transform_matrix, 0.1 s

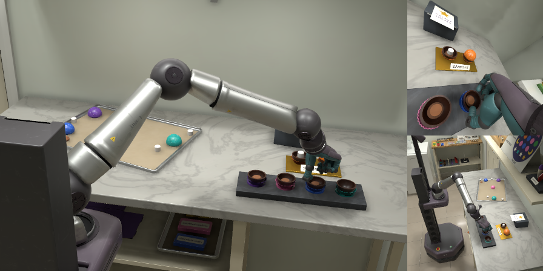R 431 -581 57, 0 0 -100, 77 -64 0, 24, tips 16 20 107, 17 73 108, 6 43 71, -10 41 63, -22 40 57. Base. Camera -783 -416 763, 89 12 -45, 15 -99 4
matrix: 0.636 0.772 0.002 0.431 0.772 -0.636 0.003 -0.581 0.004 -0.001 -1.000 0.057; gripper: 0.024; thumb: 0.016 0.020 0.107; index: 0.017 0.073 0.108; middle: 0.006 0.043 0.071; ring: -0.010 0.041 0.063; little: -0.022 0.040 0.057
base: 0.000 0.000 0.000

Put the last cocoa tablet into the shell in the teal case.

matrix: 0.566 0.824 0.001 0.440 0.824 -0.566 0.005 -0.536 0.004 -0.002 -1.000 0.071; thumb: 0.016 0.019 0.107; index: 0.017 0.073 0.107; middle: 0.006 0.043 0.074; ring: -0.010 0.040 0.064; little: -0.022 0.040 0.059
